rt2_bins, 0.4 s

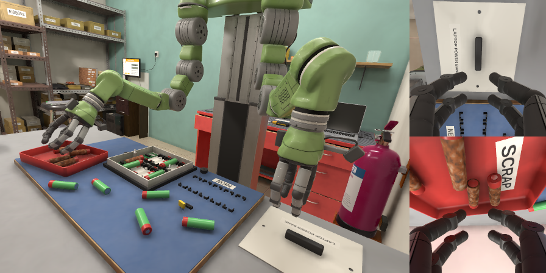R 663 -189 81, 71 1 -71, -2 100 0, 31, tips 18 -24 146, 18 23 147, -18 23 147, -18 -23 147. L 471 423 88, 0 0 -100, 100 -2 0, 31, tips 19 24 147, 18 -24 147, -18 -24 146, -18 24 146. Base. Camera 878 488 314, -78 -55 -28, -59 80 9

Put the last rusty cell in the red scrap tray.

0 81 172 141 124 206 192 102 128 114 128 128 141 128 128 141 128 128 115 128 128 128 128 128 128 128 192 128 128 128 128 128 128 128 128 128 128 128 128 128 128 128
